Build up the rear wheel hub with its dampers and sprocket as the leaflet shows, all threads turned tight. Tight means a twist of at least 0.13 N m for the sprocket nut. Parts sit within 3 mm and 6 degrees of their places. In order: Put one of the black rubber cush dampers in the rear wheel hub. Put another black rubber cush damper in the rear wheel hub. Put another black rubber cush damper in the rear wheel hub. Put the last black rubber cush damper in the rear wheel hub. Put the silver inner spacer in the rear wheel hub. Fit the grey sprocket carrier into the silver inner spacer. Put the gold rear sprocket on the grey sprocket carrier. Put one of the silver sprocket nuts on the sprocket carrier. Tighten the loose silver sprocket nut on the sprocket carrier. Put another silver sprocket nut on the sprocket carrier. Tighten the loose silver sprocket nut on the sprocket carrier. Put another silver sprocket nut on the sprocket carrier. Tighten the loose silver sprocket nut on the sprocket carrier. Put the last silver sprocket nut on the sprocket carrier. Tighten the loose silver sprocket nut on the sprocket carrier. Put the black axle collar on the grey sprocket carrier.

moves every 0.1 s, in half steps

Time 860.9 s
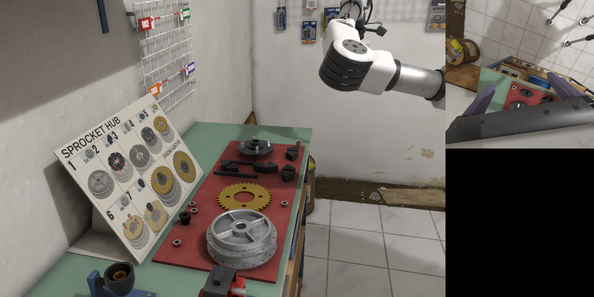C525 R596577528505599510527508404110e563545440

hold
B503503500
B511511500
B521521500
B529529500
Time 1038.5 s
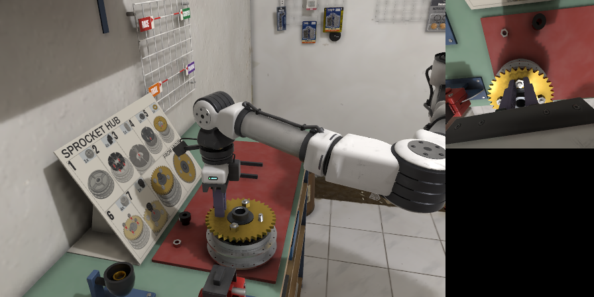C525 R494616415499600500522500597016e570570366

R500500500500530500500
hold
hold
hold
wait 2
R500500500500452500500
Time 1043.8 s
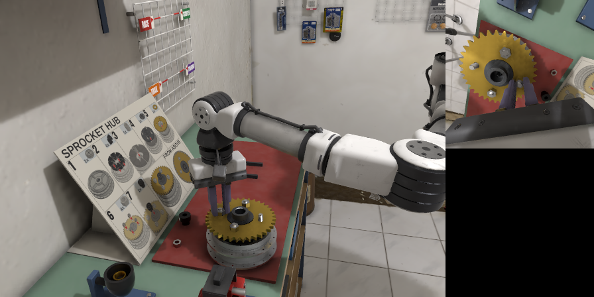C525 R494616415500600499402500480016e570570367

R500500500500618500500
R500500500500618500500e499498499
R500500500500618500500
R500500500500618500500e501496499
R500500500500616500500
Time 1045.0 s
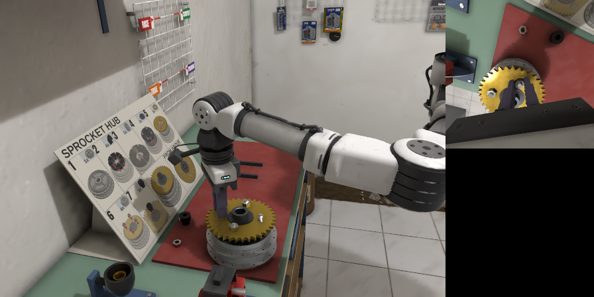C525 R494616415499600500470500596018e570570367

hold
hold
hold
hold
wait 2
R500488500
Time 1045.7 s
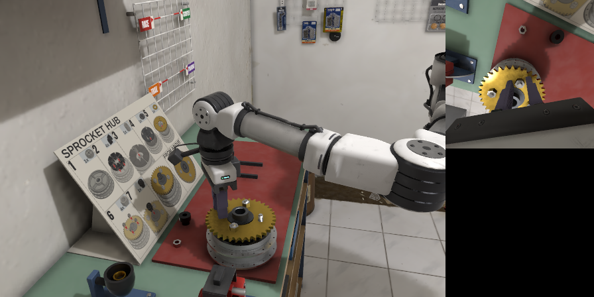C525 R494616415500600500471500596026e570570367

R499478499500498500504
R487472499500496500500
R475478501499488501500
R455486502499470507500
R438498499500448511500e477490522
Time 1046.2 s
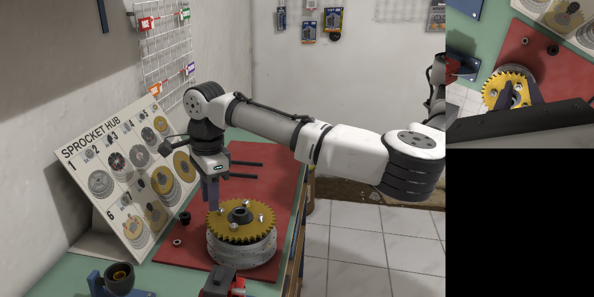C525 R487611415496600499456499590030e567567369

R428516498502428513500
R426532500503416508500
R435552502506412503500
R446562502506412497500e463528542
R463568501504424493500e469528539
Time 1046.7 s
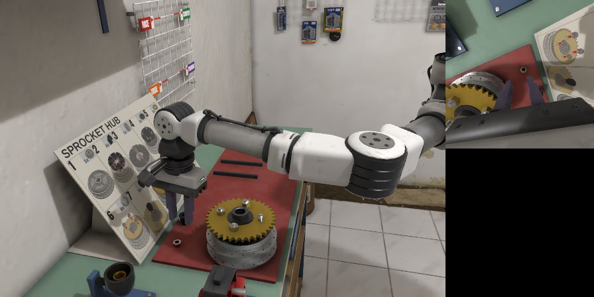C525 R470622415495600499407496536030e557571379

R475562501503442491500e472524536
R486552500501464493500
R493534499501480496500
R499518499
R500506500500498500500
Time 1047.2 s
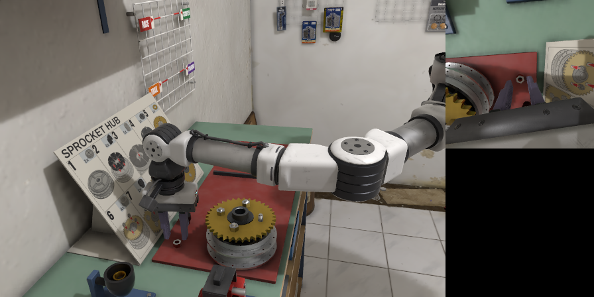C525 R468631415500600500401500513030e553576385

hold
hold
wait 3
R500512500500498500500
R499524501
R499530501
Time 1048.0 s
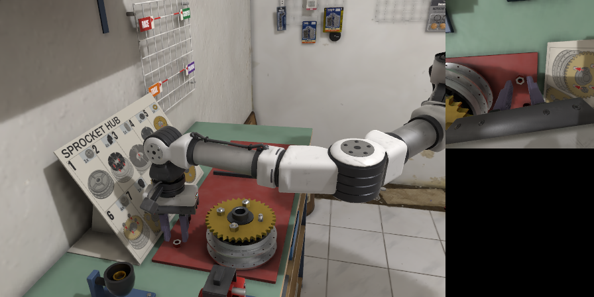C525 R468634415500600499401500512030e553578385

R500524500
R501514499
hold
hold
R500500500500500500477
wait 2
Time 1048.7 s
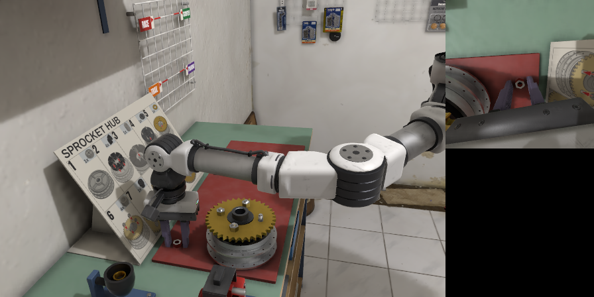C525 R468637415500600500401500512030e553579385

hold
hold
hold
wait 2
R500486500
R501470501499496501500
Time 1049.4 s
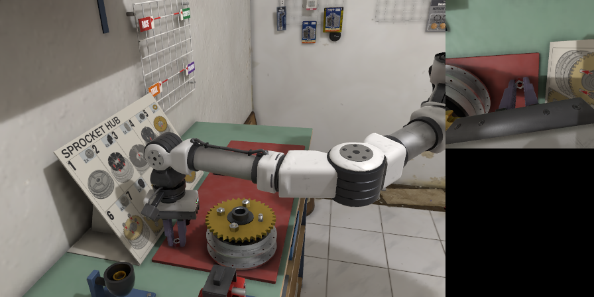C525 R468635415500600499401500512016e553579385

R506452500499476507500
R511444497500452511500e520474470
R515444495503430517500e530478459
R517450497506416520500e534486458
R521456495509408522500e537498458
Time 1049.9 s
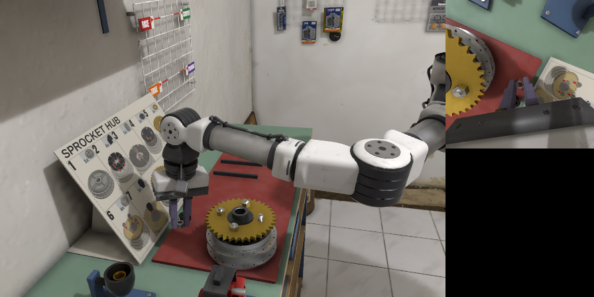C525 R471622414487599498410487458016e559574377

R524458495511408521500e535498462
R528462493516408518500e537498463
R530468495519408515500
R532470495520406511500
R537476496523406505500
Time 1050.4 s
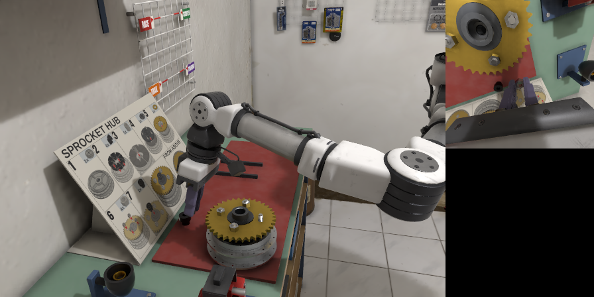C525 R479613413475597496473489404016e568575368

R539478493523406502500e521510484
R539480493523408502500e519506485
R539484493523408502500e518508487
R541486494524406501500e521518487
R545488493523406496500e518502487
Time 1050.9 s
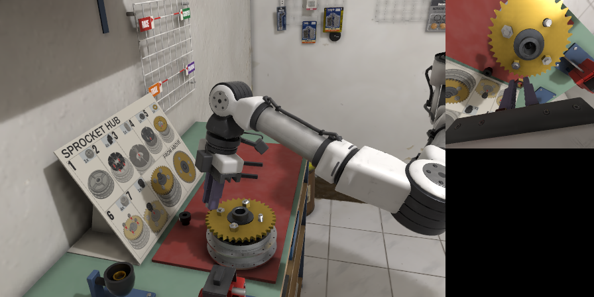C525 R489608411477597496554509416016e574578364

R548490493521408495500e521480484
R551494493519408491500e523460481
R552496494518406487500e526460481
R558502494516406482500
R559504492515410481500
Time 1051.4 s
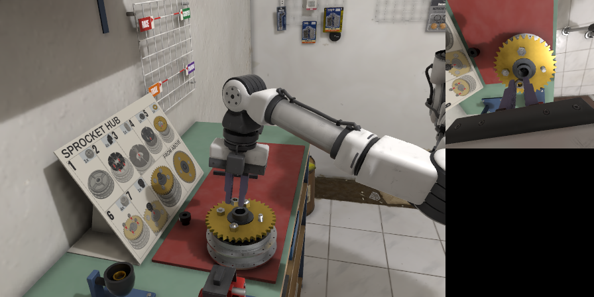C525 R503607409490599497598509485016e579572360

R561512491511418483500
R556512492508430486500
R546514494504450490500
R530512495501470496500
R513508498
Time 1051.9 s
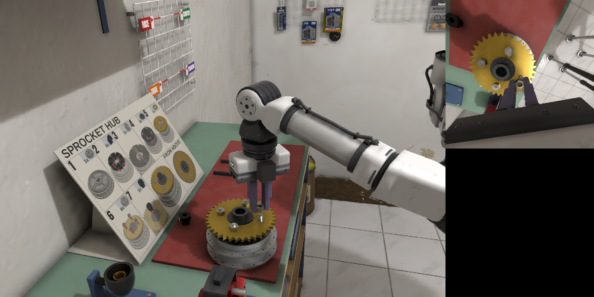C525 R515610408499600500595501532016e585578357

hold
hold
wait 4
R500508500500498500500e500496500
R500518500e507492496
R501524499e506490497
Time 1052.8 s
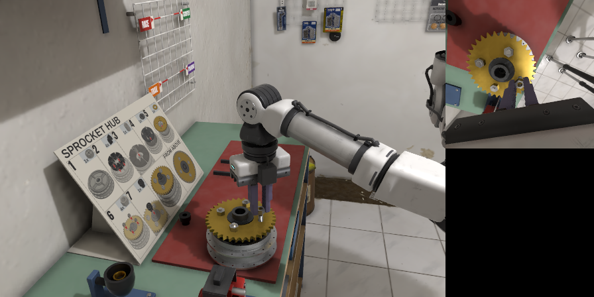C525 R515612408499600500594501533016e586577356

R501522499e506490497
R500514500e501490499
R500504500501500499500e501492499
Re500500500
hold
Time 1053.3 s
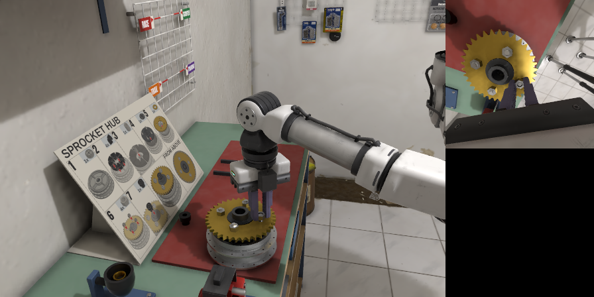C525 R515615408500600500594500533016e587575356

R500502500500508500500e501492499
R500502500500548500500e503466497
R500500500500594500500
R500500500500618500500e500490500
R500500500500622500500
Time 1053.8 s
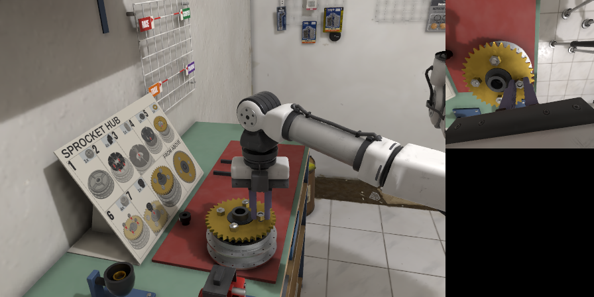C525 R515615408500600500598500479016e588572355

R500500500500622500500e500500500
R500500500500622500500
R500500500500622500500e500500500
R500500500500622500500
R499500499500622500500e500500500
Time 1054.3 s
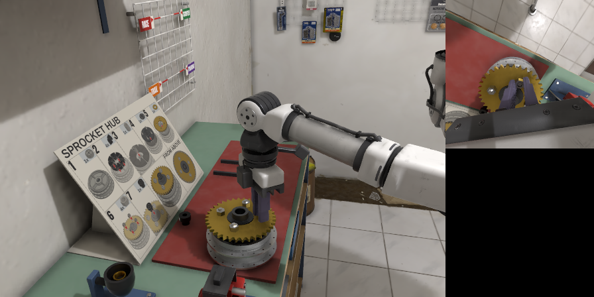C525 R515615407500600500526500403016e588572355

R499500499500622500500
R499500499500622500500e500500500
R499500499500622500500
R499500499500622500500e501494499
R499500499500622500500
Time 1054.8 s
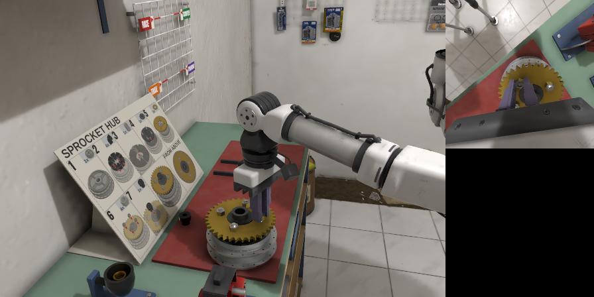C525 R515615407500600500426500433016e588572355

R499500499500622500500
R499500499500622500500e500498500
R500500500500622500500
R500500500500622500500e500498500
R500500500500622500500
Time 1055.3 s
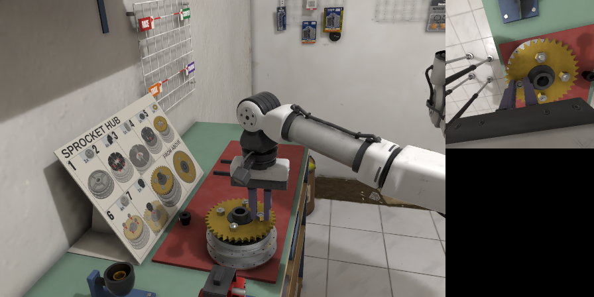C525 R515615407500600499406500535016e587573355

R500500500501622499500e500502500
R500500500501622499500
R499500501500624500500e501496499
R499500501500624500500
R500500500500614500510e500498500
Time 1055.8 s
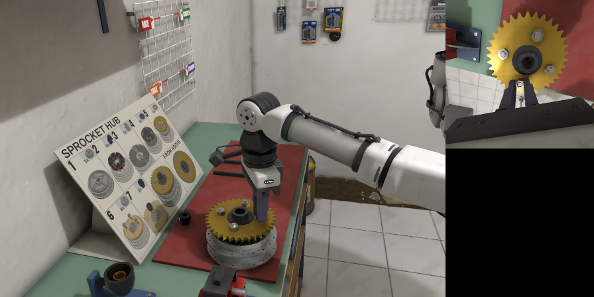C525 R515615407500600499490501599016e587573356

R500500500500574500508
hold
hold
R500500500500500500500
hold
hold
